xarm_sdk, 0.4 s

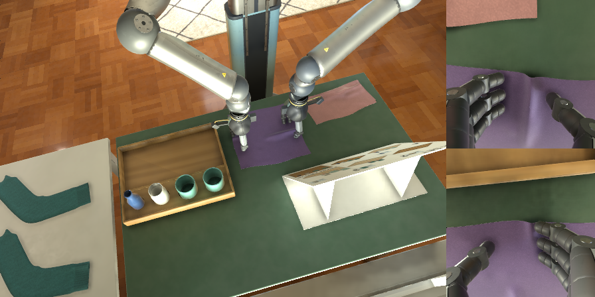R 416 -219 18, -2 -1 -100, -100 3 2, 54, tips 0 -43 145, 23 27 147, 0 29 147, -23 30 147. L 425 -18 18, -1 0 -100, 100 -5 -1, 52, tips 0 42 145, 23 -30 147, 0 -28 147, -23 -28 147. Base. Camera 965 -345 933, -50 5 -87, 26 96 -9
right.set_servo_cartesian([415.9, -219.5, 18.2, 178.9, -0.4, -91.8])
right.set_gripper_position(367)
right.move_thumb(0.0, -43.0, 145.0)
right.move_index(23.0, 26.6, 147.0)
right.move_middle(0.0, 29.1, 147.3)
right.move_ring(-23.0, 30.4, 147.2)
left.set_servo_cartesian([424.6, -18.1, 18.2, -179.2, 0.2, 87.0])
left.set_gripper_position(352)
left.move_thumb(0.0, 42.3, 145.1)
left.move_index(23.0, -29.8, 147.1)
left.move_middle(0.0, -27.6, 147.1)
left.move_ring(-23.0, -28.1, 147.2)
base.move(0.0, 0.0, 0.0)

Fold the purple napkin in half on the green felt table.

right.set_servo_cartesian([409.4, -219.3, 15.5, 178.6, -0.5, -92.0])
right.set_gripper_position(286)
right.move_thumb(0.0, -40.6, 145.0)
right.move_index(23.0, 18.3, 146.6)
right.move_middle(0.0, 18.4, 146.5)
right.move_ring(-23.0, 19.9, 147.1)
left.set_servo_cartesian([419.3, -16.8, 15.7, -179.1, 0.2, 87.1])
left.set_gripper_position(278)
left.move_thumb(0.0, 38.5, 144.5)
left.move_index(23.0, -20.5, 145.8)
left.move_middle(0.0, -17.6, 145.7)
left.move_ring(-23.0, -17.6, 146.1)
base.move(-0.2, 0.0, 0.0)
